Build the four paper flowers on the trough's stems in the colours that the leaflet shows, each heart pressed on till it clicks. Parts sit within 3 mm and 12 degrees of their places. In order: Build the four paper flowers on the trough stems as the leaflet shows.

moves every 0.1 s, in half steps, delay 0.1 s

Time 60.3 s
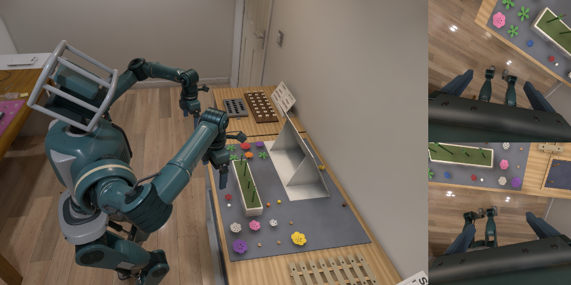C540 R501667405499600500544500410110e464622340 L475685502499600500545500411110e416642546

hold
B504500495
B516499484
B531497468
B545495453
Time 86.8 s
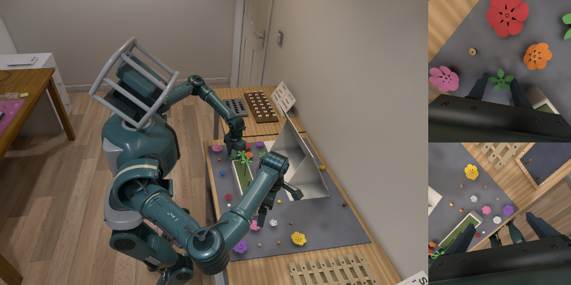C540 R543693389499600500462499408110e497650332 L527748512500600500569500428048e477670564

hold
L500484500
L500462500
L502432496e495466506
L501410492e497456503
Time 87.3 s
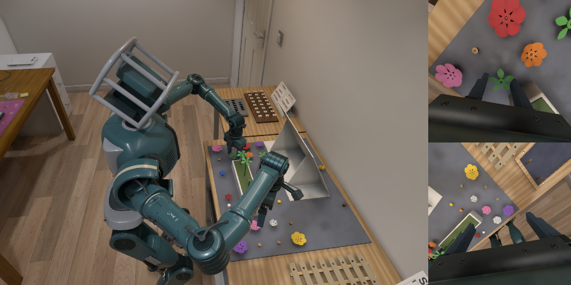C540 R543693389499600500462499408110e497650332 L527743512500600500569500427048e477669565

L504396482e501452498
L505394474
L507396459
L510400448
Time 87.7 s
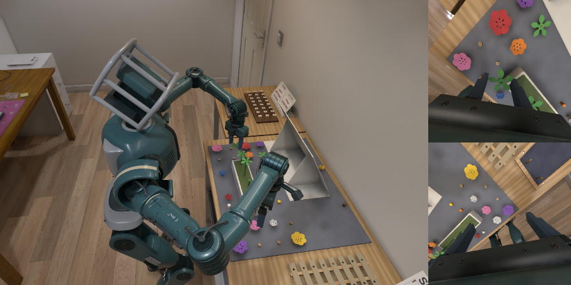C540 R543693389499600500462499408110e497650332 L528721508500600500569500428048e477660564

L514414434
L517426422
L519442408
L519458399
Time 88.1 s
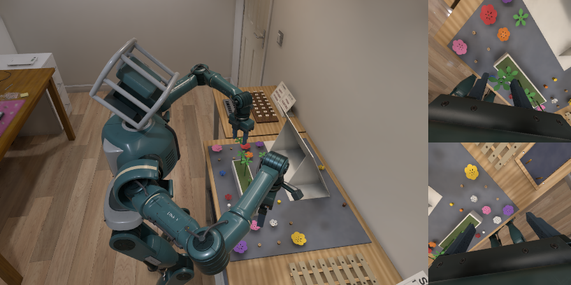C540 R543693389499600500462499408110e497650332 L531704493500600500569500427048e485652556

L520478393e557478418
L522496392e552484414
L522516392e548498412
L520536397e543512414
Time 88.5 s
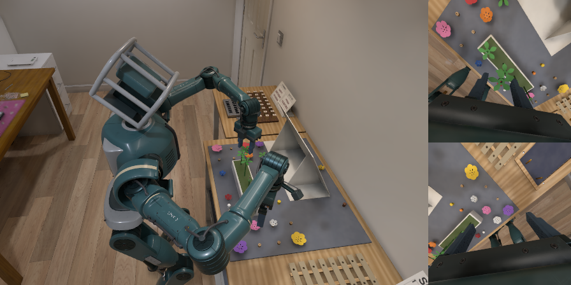C540 R543693389499600500462499408110e497650332 L535700471499600500569501428048e497647539

L519554410
L515566428
L509562456
L506548483
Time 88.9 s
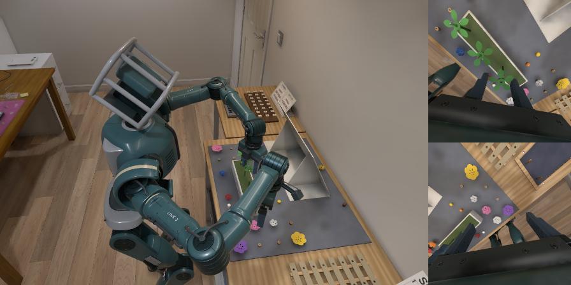C540 R543693389499600500462499408110e497650332 L538711453499600500569501427048e505651522

L502528496
L500516500
hold
hold
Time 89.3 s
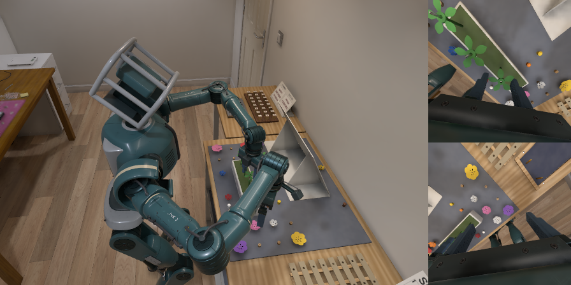C540 R543693389499600500462499407110e497650332 L539717452499600500569500427048e506655520

L500500500
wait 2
L500504500
L500508500500496500500
L500512500
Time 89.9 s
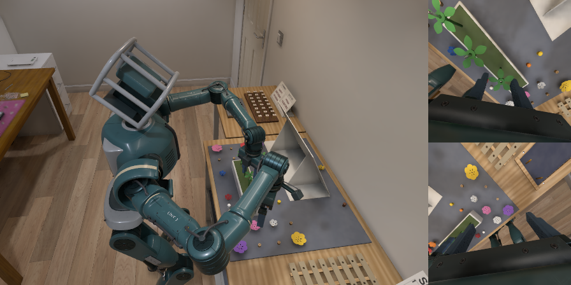C540 R543693389499600500462499408110e497650332 L539717452500600500569500428048e506655520

L500512500
L500512500
L500512500
L500512500
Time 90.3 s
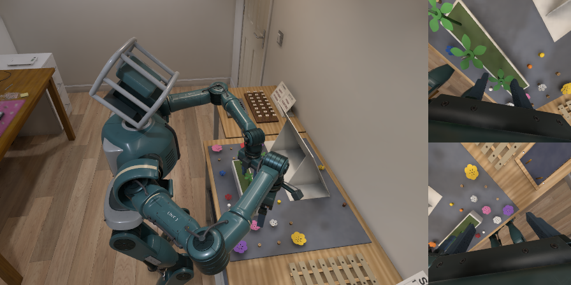C540 R543693389499600500462499408110e497650332 L539720452500600500570500429048e506656520

L500510500
L500510500
L500512500
L500512500
